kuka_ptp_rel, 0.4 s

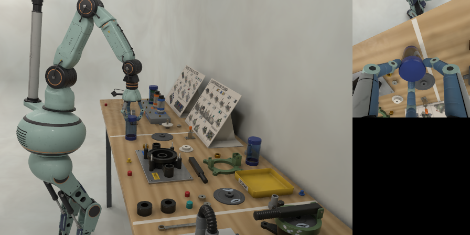R joints 60 15 127 11 36 -79, 177 -325 115, 0 1 -100, 98 18 0, 51, tips 0 -32 146, 31 19 146, -28 17 146. Torso joints 289. Base. Camera -825 -1632 641, 68 67 -30, 71 -70 5

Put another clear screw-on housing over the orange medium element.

PTP_REL {A1 0.03, A2 -5.87, A3 -2.42, A4 -1.77, A5 8.18, A6 -5.95}
GRIP(36.1)
